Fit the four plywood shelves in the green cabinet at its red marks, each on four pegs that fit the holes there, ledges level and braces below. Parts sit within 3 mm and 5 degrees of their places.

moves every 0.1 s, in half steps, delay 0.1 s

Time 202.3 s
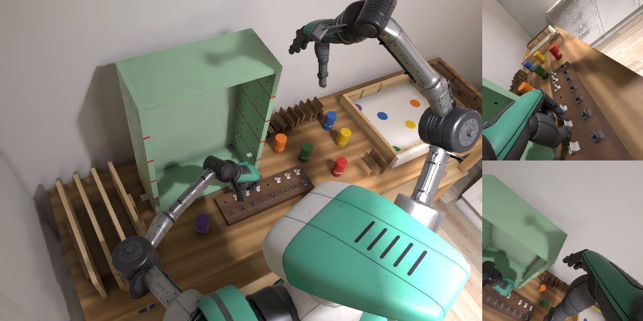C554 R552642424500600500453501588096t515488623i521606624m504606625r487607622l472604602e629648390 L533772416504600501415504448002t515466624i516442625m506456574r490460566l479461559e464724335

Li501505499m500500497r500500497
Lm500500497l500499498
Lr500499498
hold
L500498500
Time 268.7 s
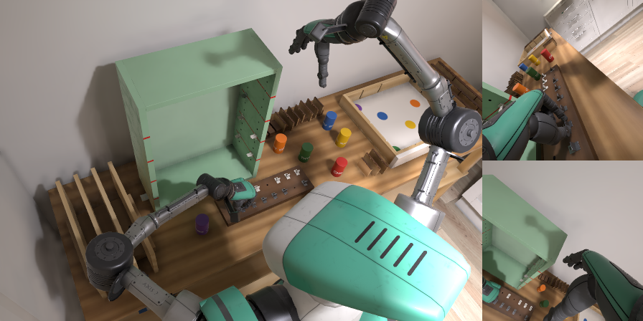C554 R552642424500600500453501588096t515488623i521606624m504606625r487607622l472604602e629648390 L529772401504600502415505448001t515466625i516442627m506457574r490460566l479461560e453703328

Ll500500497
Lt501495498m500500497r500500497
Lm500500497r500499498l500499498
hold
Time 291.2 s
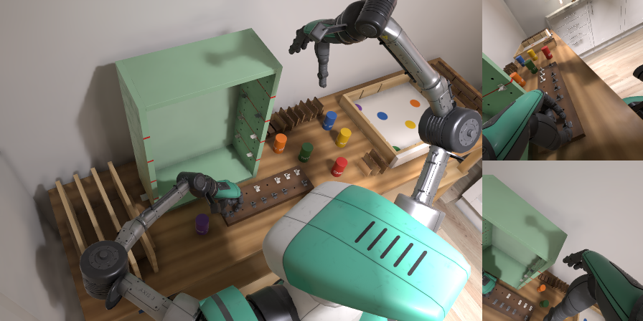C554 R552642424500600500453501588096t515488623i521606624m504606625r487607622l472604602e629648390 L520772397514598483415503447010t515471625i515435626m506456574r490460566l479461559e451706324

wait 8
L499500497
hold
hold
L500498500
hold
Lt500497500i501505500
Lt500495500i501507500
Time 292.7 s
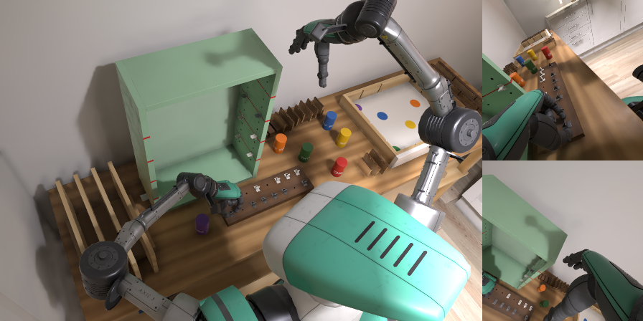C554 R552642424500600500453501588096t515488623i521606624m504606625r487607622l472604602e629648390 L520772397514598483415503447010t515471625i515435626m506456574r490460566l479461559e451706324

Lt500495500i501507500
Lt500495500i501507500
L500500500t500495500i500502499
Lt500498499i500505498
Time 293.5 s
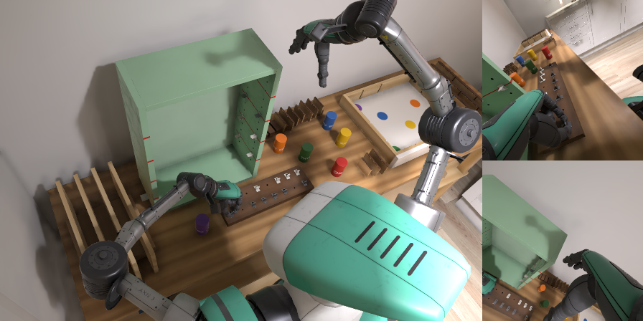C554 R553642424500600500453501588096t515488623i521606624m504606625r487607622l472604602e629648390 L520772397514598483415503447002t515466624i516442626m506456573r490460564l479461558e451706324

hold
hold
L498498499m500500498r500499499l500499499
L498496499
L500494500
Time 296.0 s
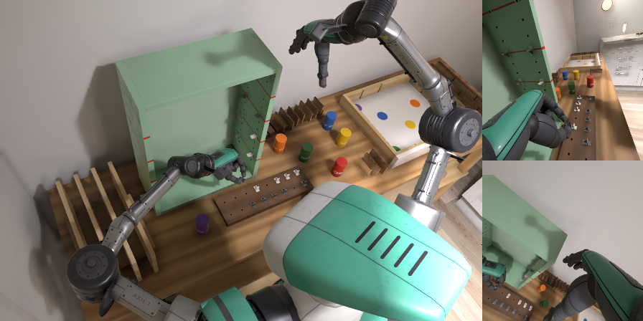C554 R552642424500600500453501588096t515488623i521606624m504606625r487607622l472604602e629648390 L524739411554584494457521412002t515466624i516443626m506456568r490459561l478460555e449698319

L501470534498472477500
L501468534498472474500
L500468533498474474500
L497470534498474474500
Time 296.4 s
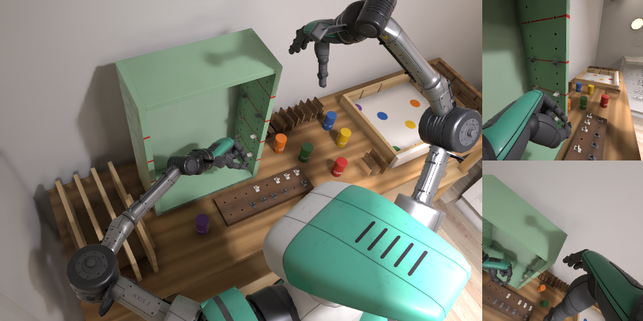C554 R552642424500600500453501588096t515488623i521606624m504606625r487607622l472604602e629648390 L525732419568573505480525405002t515466624i516443626m506456568r490459561l478460555e449698319

L496470536499474473500
L493470536499476473500
L488468536499476473500t502495499i501505499
L488468533500476471500
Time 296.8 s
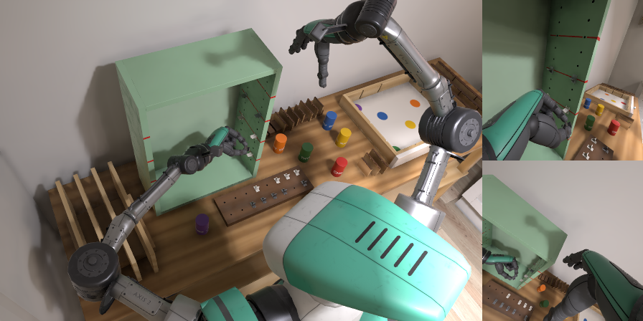C554 R552642424500600500453501588096t515488623i521606624m504606625r487607622l472604602e629648390 L524725427579558518503525403002t515466624i516443626m506456568r490459561l478460555e449698320

L488466533500478471500
L485466533498478470500
L481464533499478468500
L480460530501480469500
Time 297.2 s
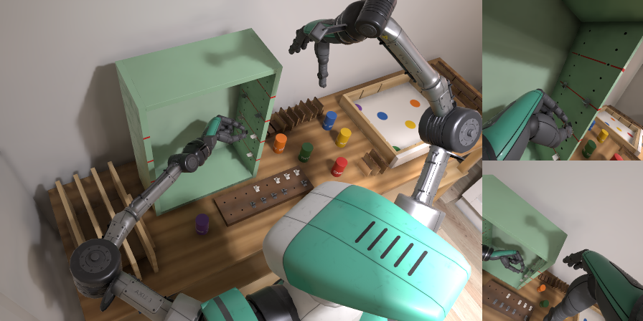C554 R552642424500600500453501588096t515488623i521606624m504606625r487607622l472604602e629648390 L521717435586540532525521406002t516466624i516443626m506456568r490459561l478460555e450696321

L480456530501482469500
L480450527500484467500
L481444526502486465500
L480440523502488465500
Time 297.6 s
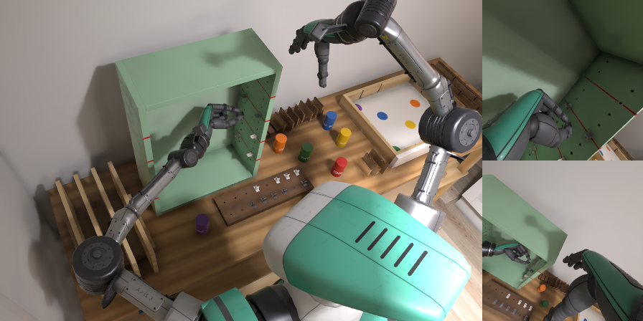C554 R552642424500600500453501588096t515488623i521606624m504606625r487607622l472604602e629648390 L517706442588518543541514410002t516466624i516443626m506456568r490459561l478460555e450696323

L480440520500488467500
L478438519502490465500
L481440518500492464500t499495498
L485446523498494467500
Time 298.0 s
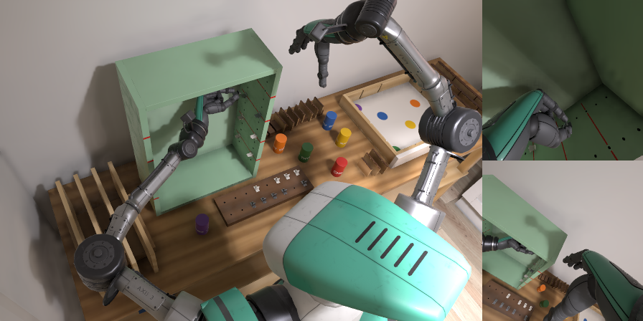C554 R553642424500600500453500588096t515488623i521606624m504606625r487607622l472604602e629648390 L512692447586495550551502414002t516466624i516443626m506456568r490459561l478460555e451696324

L491450525499498473500
L508468527500500481500
L523482527499500490500
L526492522
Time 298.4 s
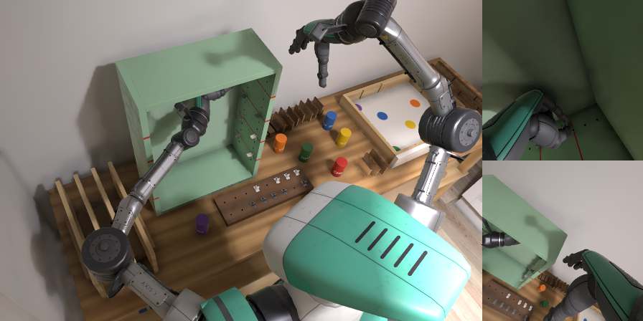C554 R552642424500600500453501588096t515488623i521606624m504606625r487607622l472604602e629648390 L512683453583480552551492415002t515466624i516443626m506456568r490459561l478460555e454697329

L519498515502500501500
L510502507
hold
hold
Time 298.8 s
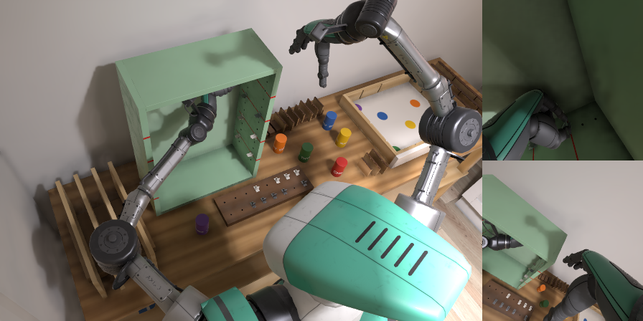C554 R553642424500600500453501588096t515488623i521606624m504606625r487607622l472604602e629648390 L516682456583480552551493414002t515466624i516443626m506456568r490459561l478460555e457696333

Lt501495499
L501500498498500499500
L507500500499498494500
L512502501498494492500e505476503
L512504501497496493500
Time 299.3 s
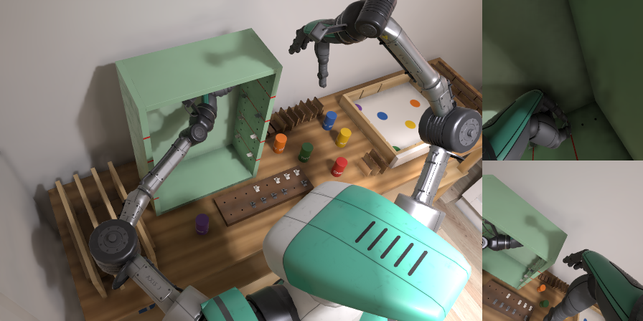C554 R552642424500600500453501588096t515488623i521606624m504606625r487607622l472604602e629648390 L516682456583479552552491415002t515466624i516443626m506456568r490459561l478460555e457695333

L506500502
hold
hold
hold
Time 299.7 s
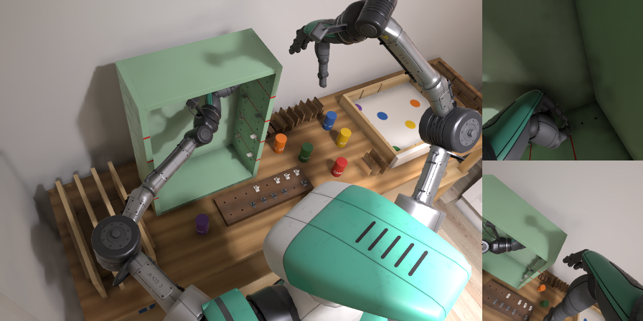C554 R552642424500600500453501588096t515488623i521606624m504606625r487607622l472604602e629648390 L517683456581477554553489416002t515466624i516443626m506456568r490459561l478460555e458693333

hold
L504498501502500501500
L508498503503498502500
L505500503
L501500503
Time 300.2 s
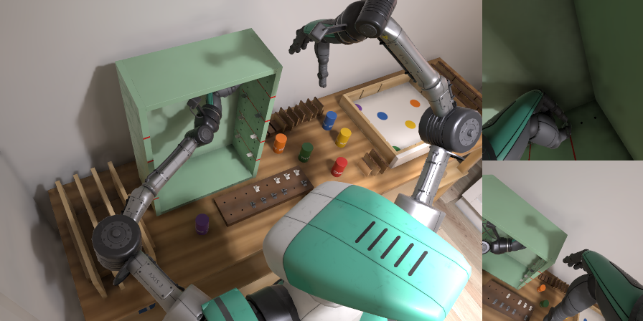C554 R552642424500600500453501588096t515488623i521606624m504606625r487607622l472604602e629648390 L518683457581477554553490416002t515466624i516443626m506456568r490459561l478460555e458693334

hold
L501500498
hold
hold
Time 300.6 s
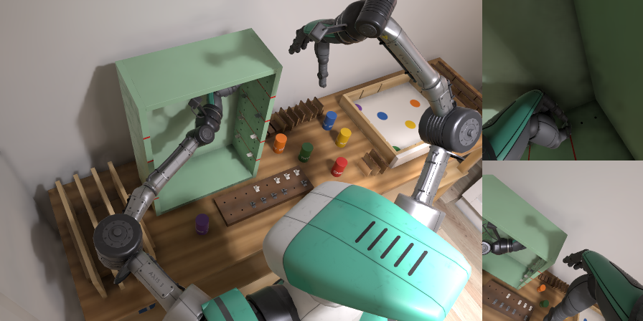C554 R552642424500600500453501588096t515488623i521606624m504606625r487607622l472604602e629648390 L518683457581477554554491416002t515466624i516443626m506456568r490459561l478460555e458693334

L502498501
L501498503
hold
L503500499
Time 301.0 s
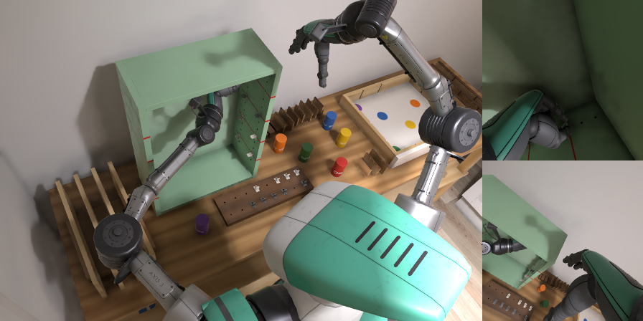C554 R552642424500600500453501588096t515488623i521606624m504606625r487607622l472604602e629648390 L518683457581477554554491416002t515466624i516443626m506456568r490459561l478460555e459693335

hold
hold
hold
L503498502501504498500
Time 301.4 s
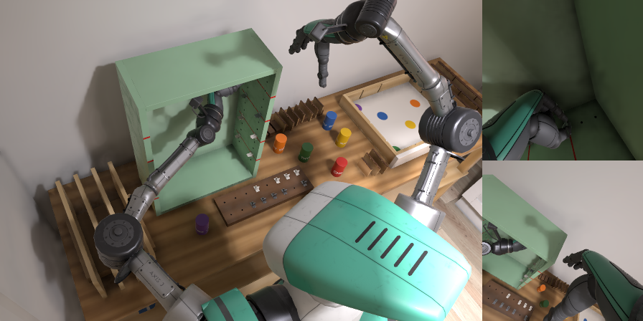C554 R552642424500600500453501588096t515488623i521606624m504606625r487607622l472604602e629648390 L519683457581477554554491416002t515466624i516443626m506456568r490459561l478460555e459693335

L507498504t502495499
L507502504501504498500
L508500503
L506500502
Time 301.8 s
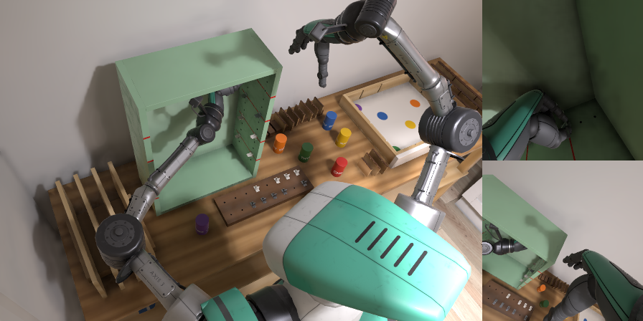C554 R552642424500600500453501588096t515488623i521606624m504606625r487607622l472604602e629648390 L520683458582476552552491415002t516466624i516443626m506456568r490459561l478460555e459696336

L504496501
hold
hold
Lt500497499i500505498
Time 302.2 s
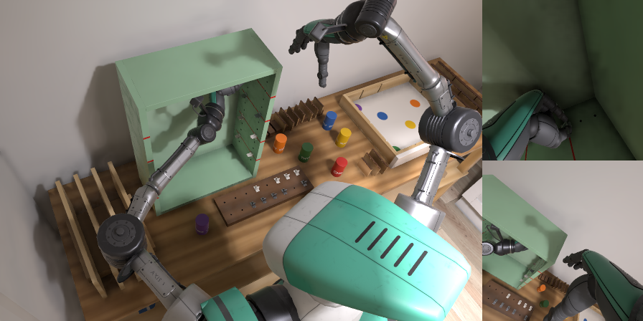C554 R552642424500600500453501588096t515488623i521606624m504606625r487607622l472604602e629648390 L520683458582475552551491415002t516466624i516443626m506456568r490459561l478460555e460696336

Lt500499500i500502500
Lt500501500i500499500
Lt500501500i500499500
Lt500502500i500498500
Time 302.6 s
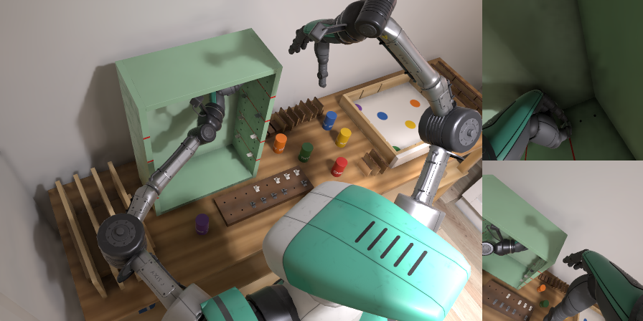C554 R552642424500600500453501588096t515488623i521606624m504606625r487607622l472604602e629648390 L520683458582475552551491415003t516467624i516442627m506456568r490459561l478460555e460696336

Lt500503500i500497500
Lt500505500i499494499m500500501r500500501l500500501
Lt500503500m500500502r500500502l500501502
Lt499500500m500500502l501501503
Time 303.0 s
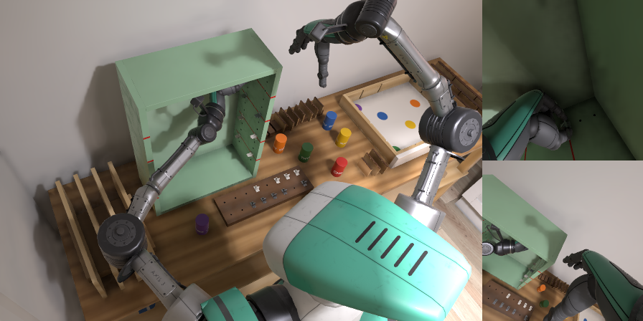C554 R553642424500600500453501588096t515488623i521606624m504606625r487607622l472604602e629648390 L521683458582475552551491415008t516470624i516439626m506456568r490459561l478460555e460696336

Li500499500m500500502r500500502l501501503
L498500499m500500502r500500502
L493500496m500500502r500500502l500500502
L487498491m500500502r500500502
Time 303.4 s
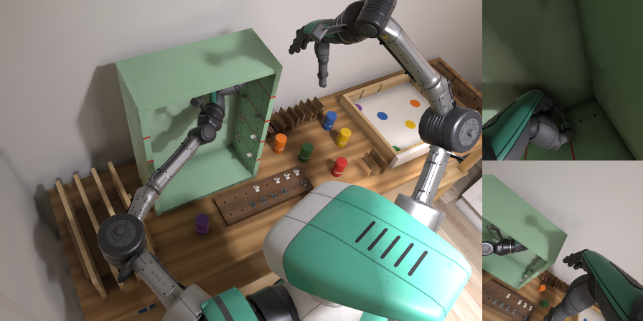C554 R553642424500600500453501588096t515488623i521606624m504606625r487607622l472604602e629648390 L520683458582475552551491415009t515470624i515435626m507456571r490459564l479461559e460696336

L477498487
L470500480m500500502
L463506469501498503500
L463514459502498508500
